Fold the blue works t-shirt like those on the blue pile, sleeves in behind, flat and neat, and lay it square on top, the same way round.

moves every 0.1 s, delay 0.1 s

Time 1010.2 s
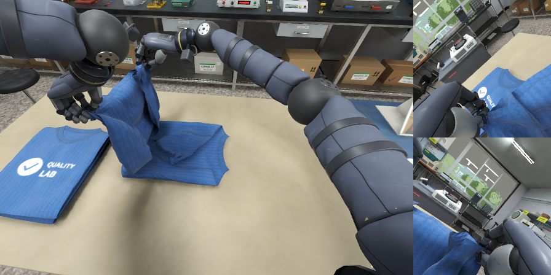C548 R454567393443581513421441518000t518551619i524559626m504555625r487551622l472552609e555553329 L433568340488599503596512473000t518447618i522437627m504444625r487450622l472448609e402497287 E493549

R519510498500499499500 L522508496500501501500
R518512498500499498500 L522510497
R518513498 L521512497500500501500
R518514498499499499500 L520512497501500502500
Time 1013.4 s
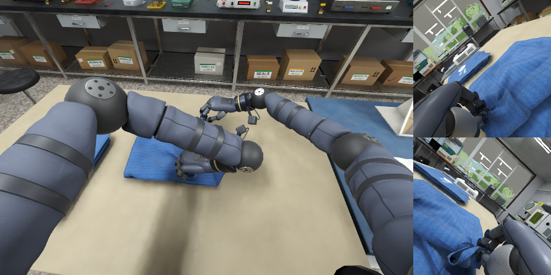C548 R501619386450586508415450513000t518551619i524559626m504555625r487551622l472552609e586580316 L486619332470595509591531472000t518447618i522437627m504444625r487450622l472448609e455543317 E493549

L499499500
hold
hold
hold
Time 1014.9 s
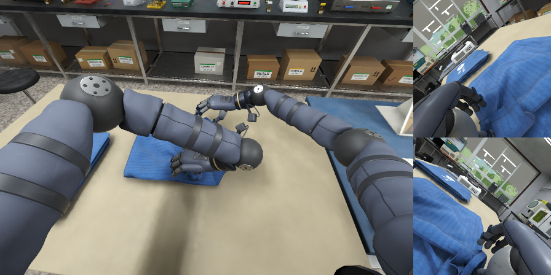C548 R501618386455589507412454513054t515514625i522583626m504584626r486581623l471584610e586577317 L487618331473596509592528471053t515486625i521417626m504419626r486418623l471415610e454543317 E493549

R500499500500500498500i500503499r501506499l502504499e500494501 L500499500499500498500t500505499i500497499m500493499r501495499e494502501
R499497500500500496500l501503499 L499499500500500497500e492502501
R498500499499500494500m500499500l500503499 L499500499499500496500l500498499e490504501
R497498501499500493500 L499498500499499496500
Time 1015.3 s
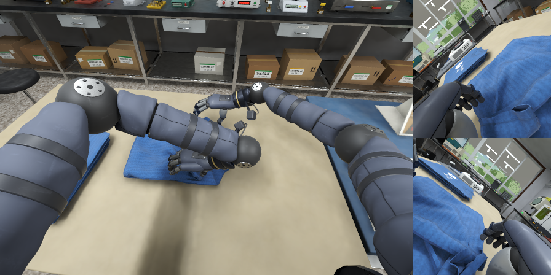C548 R501618386459591506410459513071t515504624i521589625m504590625r488589622l473590609e586575318 L487618331477597507593524471071t515496624i521411625m504410625r487411622l473410609e451545317 E493549

R496498500499500492500 L498499501499499495500
R496498500499501492500 L498499501499500495500
R496497500499501492500 L498498500498500495500
R496497500499500491500 L498498500498499494500
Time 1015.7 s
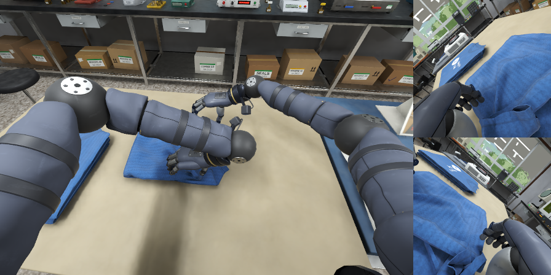C548 R500618386470595505406470515070t515504624i521589625m504589625r488590622l473589609e584570320 L486618332484599505594517471071t515496624i521411625m504410625r488410622l473412609e446545318 E493549

R496498500499500491500 L498498500498499494500
R497498501499500491500 L498499501498499494500e489496500
R497498500499500491500 L498499501499500494500e490490499
R496498500499500491500 L497499500499500495500
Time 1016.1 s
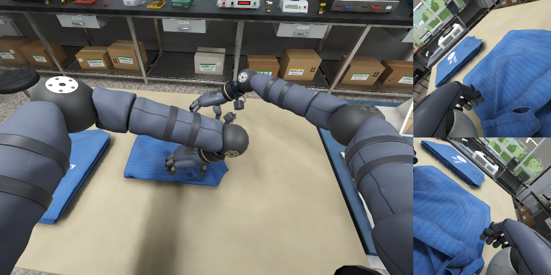C548 R499618387483599503403483515070t515504624i521589625m504589625r488590622l473589609e580565323 L486618332493600502596507472071t515496624i521411625m504410625r488410622l473412609e441545318 E493549

R496499500498500491500 L498498500498499495500e491494499
R496496501499501491500 L498497501498499494500
R496498500499500491500 L498499500499500494500
R496498500499500492500 L498499500499500495500
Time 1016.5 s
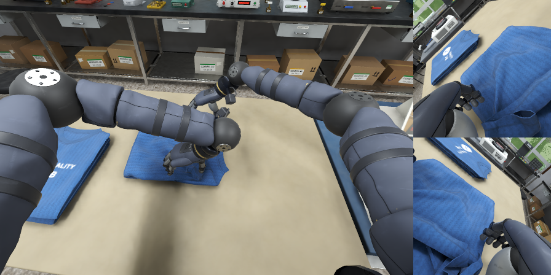C548 R498617386497600500401497516070t515504624i521589625m504589625r488590622l473589609e575559326 L485617332502600500596498473071t515496624i521411625m504410625r488410622l473412609e436541317 E493549

R497498500499500493500 L498499500498499495500
R498499500499500493500 L498499500498499496500
R497499500499500494500 L499499500499500496500
R498499500500501496500
